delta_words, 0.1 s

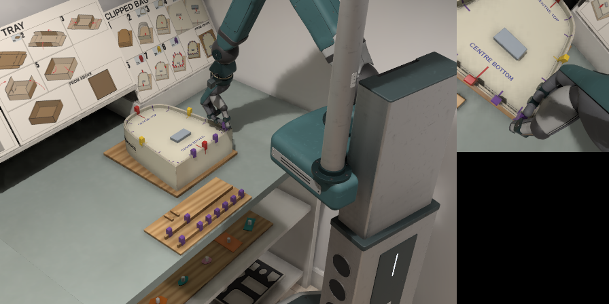R -12 1059 1535, 37 88 -32, -67 48 57, 8, tips 22 16 125, 20 37 111, 5 40 64. Base. Camera 1979, 0 60 80, 100 -1 0

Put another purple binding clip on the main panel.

R right 1 down 4 away 2 tipaway 0 close 8t500504500i500497498m500500500
